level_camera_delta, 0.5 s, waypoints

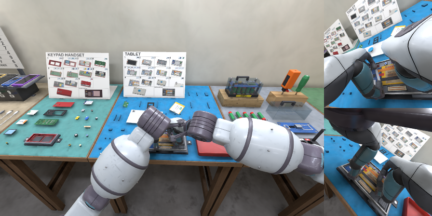R 48 543 468, -13 99 7, -31 -11 95, 0, tips 24 50 130, 29 65 134, 9 56 80. L -42 536 469, -1 100 2, 31 2 -95, 28, tips 23 -24 136, 24 -92 137, 9 -54 84. Base. Camera 556, 0 60 80, 100 0 0

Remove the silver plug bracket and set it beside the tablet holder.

R500519501500500499500t501503501i500496499m500500500 L500488502499499500485t501496499i501503499m500499497 B500500500
